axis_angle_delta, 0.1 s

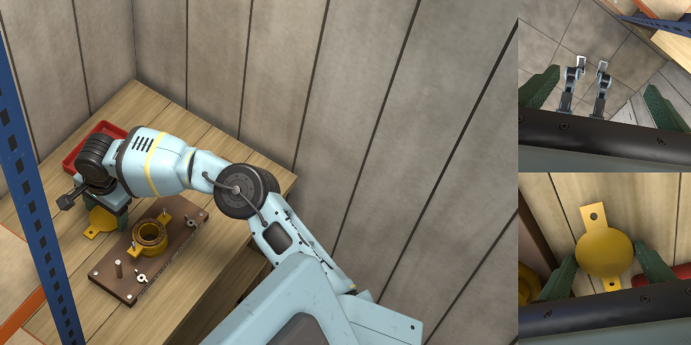R 617 -521 853, 1 0 -100, 93 -37 1, 76. L 430 -40 1075, 0 0 -100, 0 -100 0, 110. Base. Camera 238 244 2231, 5 -57 -82, -97 -21 8

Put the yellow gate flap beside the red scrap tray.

right position: 0.0 0.0 0.0; gripper: 8.4
base: 0.0 0.0 0.0
